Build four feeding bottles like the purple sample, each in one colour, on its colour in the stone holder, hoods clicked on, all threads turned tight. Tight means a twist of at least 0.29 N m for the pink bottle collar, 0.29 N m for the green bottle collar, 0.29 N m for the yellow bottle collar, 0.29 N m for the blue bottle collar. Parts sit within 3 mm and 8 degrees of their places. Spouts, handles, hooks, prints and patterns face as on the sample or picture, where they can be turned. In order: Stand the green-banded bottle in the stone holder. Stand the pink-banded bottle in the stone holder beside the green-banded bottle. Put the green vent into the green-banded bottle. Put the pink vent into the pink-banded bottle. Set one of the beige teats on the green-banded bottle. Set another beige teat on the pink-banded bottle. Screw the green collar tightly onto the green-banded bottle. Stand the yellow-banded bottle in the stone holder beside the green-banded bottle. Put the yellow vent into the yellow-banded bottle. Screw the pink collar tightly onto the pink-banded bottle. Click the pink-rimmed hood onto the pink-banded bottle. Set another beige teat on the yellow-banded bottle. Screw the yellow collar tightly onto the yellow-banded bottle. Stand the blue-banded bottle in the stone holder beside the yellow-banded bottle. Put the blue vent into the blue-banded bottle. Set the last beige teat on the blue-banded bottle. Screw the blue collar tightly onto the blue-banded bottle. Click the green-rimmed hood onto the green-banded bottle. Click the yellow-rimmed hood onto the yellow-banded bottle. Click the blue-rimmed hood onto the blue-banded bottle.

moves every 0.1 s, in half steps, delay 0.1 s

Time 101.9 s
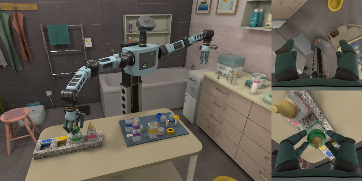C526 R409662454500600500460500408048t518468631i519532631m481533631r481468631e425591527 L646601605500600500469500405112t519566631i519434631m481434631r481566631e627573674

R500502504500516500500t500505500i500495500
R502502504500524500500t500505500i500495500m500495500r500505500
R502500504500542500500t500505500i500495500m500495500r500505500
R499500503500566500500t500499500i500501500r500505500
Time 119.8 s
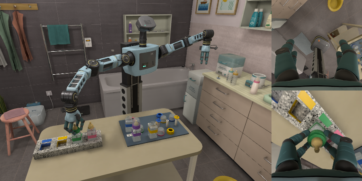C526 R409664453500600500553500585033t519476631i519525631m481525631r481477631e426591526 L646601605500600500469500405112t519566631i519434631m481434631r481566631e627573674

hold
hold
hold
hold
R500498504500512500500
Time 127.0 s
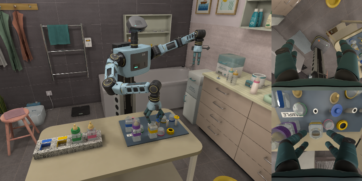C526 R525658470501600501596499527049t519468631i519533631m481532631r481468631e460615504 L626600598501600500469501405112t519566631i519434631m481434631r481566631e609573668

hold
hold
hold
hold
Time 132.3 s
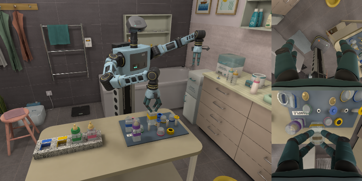C526 R523635470500600499596500528016t519486630i519518630m481516631r481486630e456603500 L627602598500600500469500405112t519566631i519434631m481434631r481566631e607573667

R379378481e410400508
R354418477e389426519 Le501500497
R337454473503502501500e380460529
R327482471
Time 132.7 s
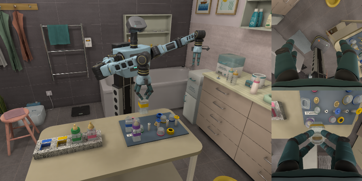C526 R507614468500600498596500528016t519486631i519518630m481516631r481486630e443587500 L627602598500600500469500405112t519566631i519434631m481434631r481566631e607574667

R323498470
R321504471
R321504471
R321506471
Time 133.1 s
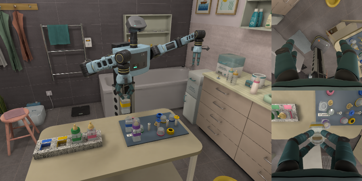C526 R480612463501600499596500527016t519486631i519518630m481516631r481486630e424586507 L627601598500600500469500405112t519566631i519434631m481434631r481566631e607573667

R321506471
R321506471
R321506471
R321506471501502502500
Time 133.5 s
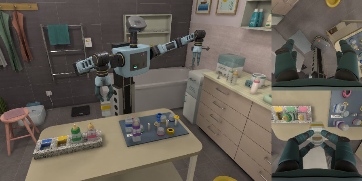C526 R453613458501600500596499527016t519486631i519518630m481516631r481486630e410588515 L627601598500600500469500405112t519566631i519434631m481434631r481566631e607573667

R319506472
R319506472
R322512473
R329532474
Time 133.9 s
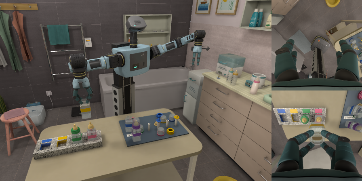C526 R425614453501600500596499526016t519486631i519518630m481516631r481486630e404588521 L627601598500600500469500405112t519566631i519434631m481434631r481566631e607573667

R338558477
R360594481
R385622483
R415638488
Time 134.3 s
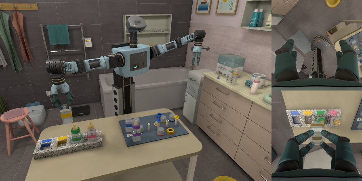C526 R400622449502600501596498526016t519486631i519518630m481516631r481486630e404588522 L627601598500600500469500405112t519566631i519434631m481434631r481566631e607573667

R440640493
R462626498
R477608501
R486582504
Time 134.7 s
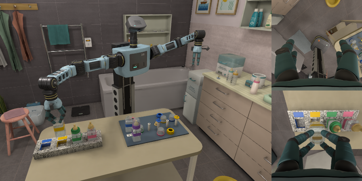C526 R389643447501600501596499526016t519486631i519518630m481516631r481486630e404590522 L627601598500600500469500405112t519566631i519434631m481434631r481566631e607573667

R493558503
R497532503
hold
hold
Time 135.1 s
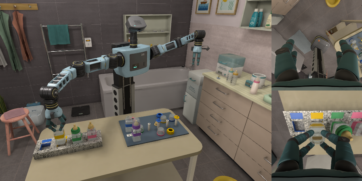C526 R387655447500600500596500526016t519486631i519518630m481516631r481486630e404591522 L627601598500600500469500405112t519566631i519434631m481434631r481566631e607573667

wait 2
R499498503
R499500503
R501510502
R501522502497502499500
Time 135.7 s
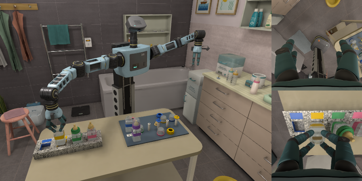C526 R387656447500600500596500526016t519486631i519518630m481516631r481486630e404591522 L627601598500600500469500405112t519566631i519434631m481434631r481566631e607573667

R501534502
R501542502
R501538502
R502530504500500500500
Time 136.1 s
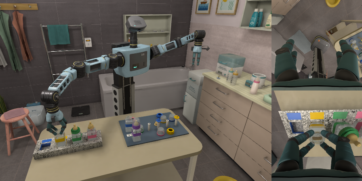C526 R387661447500600499597500525016t519486631i519518630m481516631r481486630e405592521 L627601598500600500469500405112t519566631i519434631m481434631r481566631e607573667

hold
hold
R499500503
hold
hold
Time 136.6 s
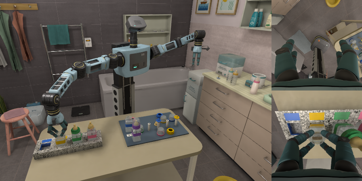C526 R387664447500600499597500525016t519486631i519518630m481516631r481486630e405592520 L627601598500600500469500405112t519566631i519434631m481434631r481566631e607573667

hold
Rt500503499i500496499m500493498r500505498
R501498502t500499500i500499500m500499500r500499500
R501494502t500498500i500502500m500502500r500498500
R501490502t500496500i500504500m500504500r500496500
R499482503t500490500i500510500m500509500r500490500
R499472503t499489500i500512501m500510500r500489500
